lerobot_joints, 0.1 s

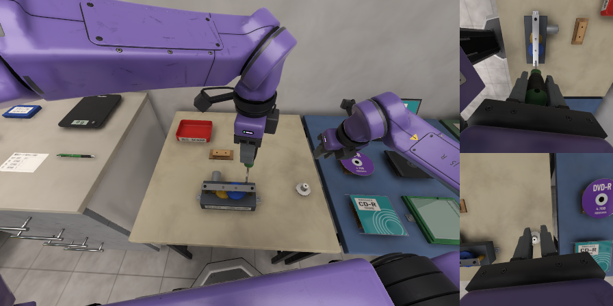R joints 164 96 32 135 46 115 10, 404 -340 156, 30 -3 -95, -11 -99 0, 20. L joints 148 1 67 91 123 92 111, 362 -89 268, 0 -2 -100, 93 -37 1, 35. Torso joints 666. Base. Head -8 52. Camera 125 -11 575, 61 -9 -79, -15 -99 0
{"right_j1.pos": 164.2, "right_j2.pos": 95.8, "right_j3.pos": 32.3, "right_j4.pos": 135.4, "right_j5.pos": 46.3, "right_j6.pos": 115.0, "right_j7.pos": 9.9, "right_grip.pos": 21, "left_j1.pos": 148.1, "left_j2.pos": 0.6, "left_j3.pos": 66.7, "left_j4.pos": 90.5, "left_j5.pos": 122.9, "left_j6.pos": 92.0, "left_j7.pos": 110.9, "left_grip.pos": 38, "t1.pos": 665.8, "forward.pos": 0.0, "left.pos": 0.0, "turn_left.pos": 0.0, "pan.pos": -8.4, "tilt.pos": 52.0}

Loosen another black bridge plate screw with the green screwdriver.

{"right_j1.pos": 164.2, "right_j2.pos": 95.9, "right_j3.pos": 32.3, "right_j4.pos": 135.5, "right_j5.pos": 46.2, "right_j6.pos": 115.1, "right_j7.pos": 9.9, "right_grip.pos": 21, "left_j1.pos": 145.0, "left_j2.pos": 4.0, "left_j3.pos": 69.1, "left_j4.pos": 92.1, "left_j5.pos": 117.1, "left_j6.pos": 94.6, "left_j7.pos": 76.7, "left_grip.pos": 27, "t1.pos": 665.8, "forward.pos": 0.3, "left.pos": 0.0, "turn_left.pos": 0.0, "pan.pos": -8.4, "tilt.pos": 52.0}
